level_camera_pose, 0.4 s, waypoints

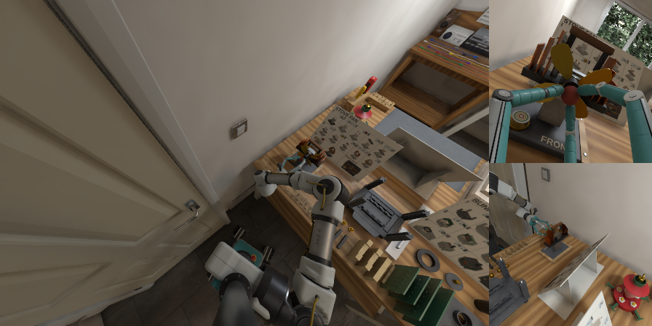R 340 860 473, 79 5 62, 62 4 -79, 23, tips 0 -18 199, 15 9 199, -16 9 199. Base. Camera 993, 0 88 47, 100 0 0
R585715368579505562562504421023t500500500i500500500m500500500 B500500500

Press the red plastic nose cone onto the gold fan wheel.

R586716369578506562562504422008t500508498i487494495m513493496 B499500500
